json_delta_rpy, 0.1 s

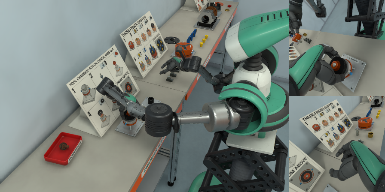R 489 -137 168, 76 22 -62, 27 -96 0, 26, tips 15 18 124, 15 76 125, 6 43 74, -10 40 66, -21 39 60. L 524 179 82, 1 0 -100, 55 83 1, 50, tips 16 -15 125, 25 -79 125, 6 -81 125, -10 -43 56, -22 -41 51. Base. Camera 16 1073 966, 35 -72 -60, -90 -43 0

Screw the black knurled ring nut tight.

{"left": {"position": {"x": 0.3, "y": 0.0, "z": 0.4}, "rotation": {"roll": 0.0, "pitch": 0.1, "yaw": -8.3}, "grip": 0.37, "thumb": {"thumb_x": -0.3, "thumb_y": 3.6, "thumb_z": 1.0}, "index": {"index_x": -0.2, "index_y": -2.1, "index_z": 0.5}, "middle": {"middle_x": 0.0, "middle_y": -1.6, "middle_z": 0.6}}}
